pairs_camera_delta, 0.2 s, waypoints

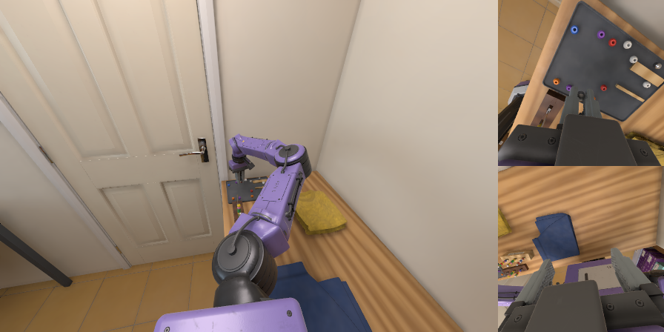R 299 122 66, 0 84 55, 10 54 -83, 94. L -47 73 869, 0 83 55, 87 -28 41, 12. Base. Head 84 33. Camera 635, 0 -84 -55

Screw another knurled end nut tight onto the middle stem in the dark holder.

R: position x=+0 y=+0 z=+0 rotation rx=+0.1 ry=+0.0 rz=+0.0 | L: position x=+1 y=+4 z=-50 rotation rx=-0.5 ry=-10.5 rz=-6.9 grip=-5 | base forward=+0 left=+0 turn_left=+0.0
